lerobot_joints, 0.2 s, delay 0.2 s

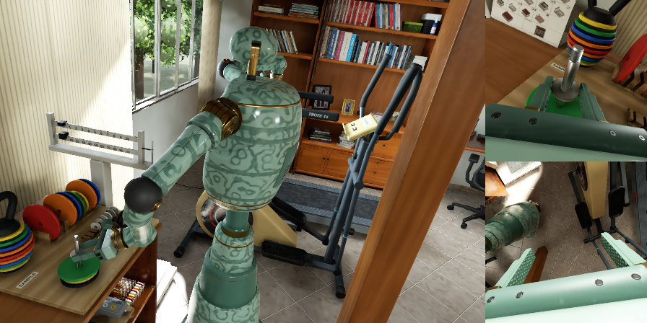R joints 102 25 72 114 34 121 -4, 84 -598 465, 0 0 -100, 0 -100 0, 110. L joints 22 66 -88 97 -12 -88 -15, 352 498 112, 78 51 -35, 54 -84 -2, 43. Torso joints 526. Base. Camera -352 1074 853, 29 -87 -41, -92 -37 12
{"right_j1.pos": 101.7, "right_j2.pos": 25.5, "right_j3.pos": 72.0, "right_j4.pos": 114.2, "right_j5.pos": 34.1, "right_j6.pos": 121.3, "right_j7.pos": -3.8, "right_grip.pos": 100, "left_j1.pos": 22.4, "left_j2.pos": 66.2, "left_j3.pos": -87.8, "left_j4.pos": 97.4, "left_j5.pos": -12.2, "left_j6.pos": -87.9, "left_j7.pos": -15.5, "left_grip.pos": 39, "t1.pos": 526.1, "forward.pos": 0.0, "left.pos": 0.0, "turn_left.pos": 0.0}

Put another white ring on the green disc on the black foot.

{"right_j1.pos": 101.7, "right_j2.pos": 25.5, "right_j3.pos": 72.0, "right_j4.pos": 114.2, "right_j5.pos": 34.1, "right_j6.pos": 121.3, "right_j7.pos": -3.8, "right_grip.pos": 100, "left_j1.pos": 20.9, "left_j2.pos": 60.6, "left_j3.pos": -88.2, "left_j4.pos": 88.4, "left_j5.pos": -14.9, "left_j6.pos": -85.6, "left_j7.pos": -12.9, "left_grip.pos": 30, "t1.pos": 526.3, "forward.pos": 0.0, "left.pos": -0.3, "turn_left.pos": 0.0}
